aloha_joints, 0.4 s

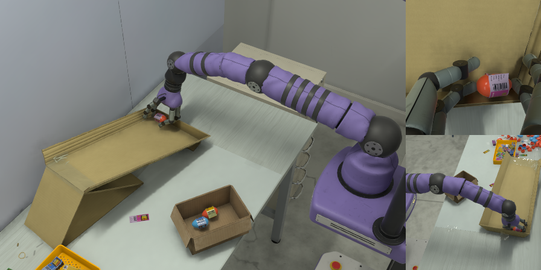R joints -1 76 -11 37 30 64 -11, 774 38 43, 11 27 -96, 99 -7 10, 55, tips 18 1 142, 18 72 147, -18 60 147, -18 -2 142. Torso joints 522. Camera -40 1079 1302, 37 -60 -71, -85 -53 0
[-0.016, 1.326, -0.200, 0.651, 0.530, 1.114, -0.194, 0.43, 0.018, 0.001, 0.142, 0.018, 0.072, 0.147, -0.018, 0.060, 0.147, -0.018, -0.002, 0.142, 0.522]

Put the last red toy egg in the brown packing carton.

[-0.018, 1.278, -0.201, 0.673, 0.523, 1.140, -0.186, 0.44, 0.018, 0.001, 0.142, 0.018, 0.072, 0.146, -0.018, 0.046, 0.149, -0.018, 0.011, 0.134, 0.522]
